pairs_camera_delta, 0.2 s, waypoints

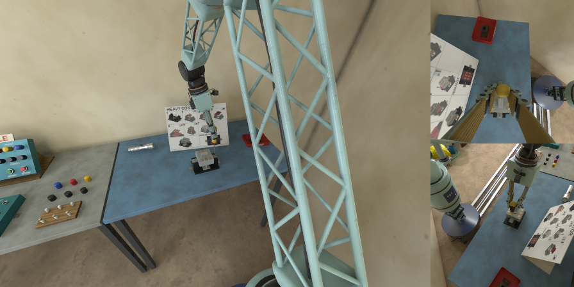R -13 -62 871, 25 74 62, 24 57 -79, 32. Base. Head -20 38. Camera 725, 0 -79 -61

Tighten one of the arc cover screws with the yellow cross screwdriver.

position x=+3 y=-1 z=+4 rotation rx=+1.0 ry=+18.7 rz=+14.9 grip=-32
